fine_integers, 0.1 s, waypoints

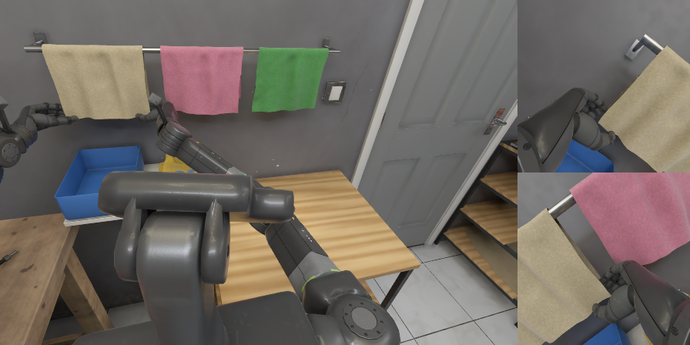R 750 108 387, 64 74 -20, 77 -62 17, 41, tips 15 19 124, 21 74 125, 4 75 125, -12 74 122, -28 76 109. L 742 319 391, 64 -74 -20, -77 -62 -17, 40, tips 15 -19 124, 21 -74 125, 4 -74 125, -13 -75 122, -28 -77 109. Base. Camera -87 -13 731, 78 -24 -58, -25 -97 6
74978,10785,38697,-18693,-10632,-16583,4053,1503,1903,12417,2080,7446,12530,413,7465,12504,-1214,7447,12150,-2779,7642,10889,74247,31870,39120,18664,-10620,16573,4015,1511,-1909,12444,2100,-7427,12517,394,-7421,12521,-1269,-7499,12174,-2786,-7690,10900,0,0,0

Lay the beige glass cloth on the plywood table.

75104,11452,38793,-18710,-10628,-16577,4103,1521,1849,12433,2082,7504,12495,418,7523,12547,-1235,7421,12136,-2776,7647,10886,74350,31217,39125,18682,-10587,16598,4004,1492,-1860,12436,2084,-7518,12492,394,-7428,12519,-1266,-7503,12170,-2777,-7696,10897,-9,-11,-1
